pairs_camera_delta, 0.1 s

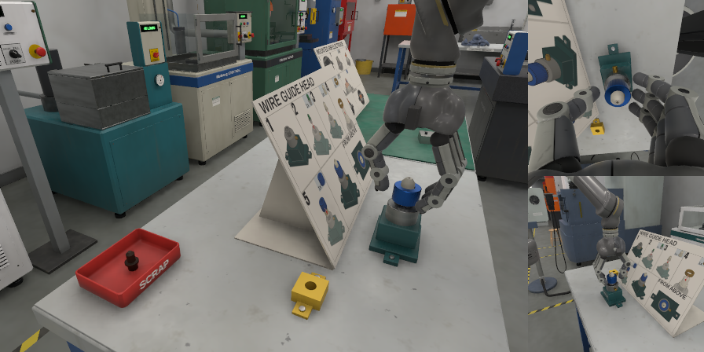R 245 18 564, 0 89 45, 80 27 -54, 55, tips 0 -40 175, 30 37 178, 0 38 178, -30 36 178. Base. Camera 1236, 0 -89 -46

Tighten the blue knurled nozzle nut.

position x=-1 y=+0 z=-1 rotation rx=+0.3 ry=-24.1 rz=-12.2 grip=-1 thumb thumb_x=+0 thumb_y=+0 thumb_z=+0 index index_x=+0 index_y=+1 index_z=+0 middle middle_x=+0 middle_y=-1 middle_z=+0 ring ring_x=+0 ring_y=+1 ring_z=+0 | base forward=+0 left=+0 turn_left=+0.0
